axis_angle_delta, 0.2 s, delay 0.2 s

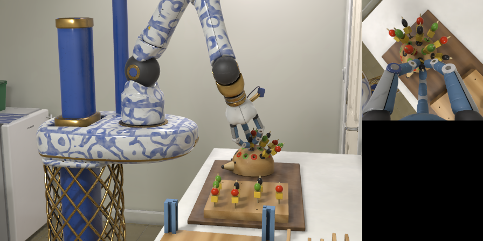R 414 -91 119, 23 45 -86, 35 -87 -35, 12, tips 0 -14 147, 10 6 146, -14 9 147. Base. Camera 558 -1656 503, -22 96 -20, 98 22 -1

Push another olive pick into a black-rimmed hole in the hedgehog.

position: 0.1 0.0 0.0; gripper: 0.0; thumb: -0.1 0.7 -0.3; index: -0.4 -0.2 -0.2; middle: 0.6 -0.6 -0.3
base: 0.0 0.0 0.0
